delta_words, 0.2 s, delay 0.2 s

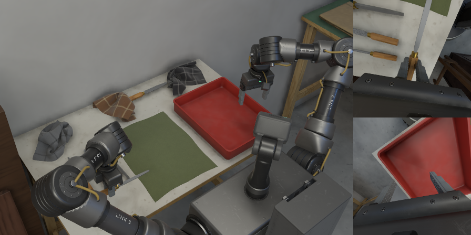R 324 1073 1237, -2 100 2, -94 -1 -35, 90. L -176 1130 841, 0 100 0, 57 0 -82, 19. Base. Camera 1212, 2 69 72, 100 -3 0

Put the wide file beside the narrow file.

R left 16 up 2 away 5 cw 4 tipleft 1 L right 27 up 14 away 45 tipaway 0 close 19 B500500500
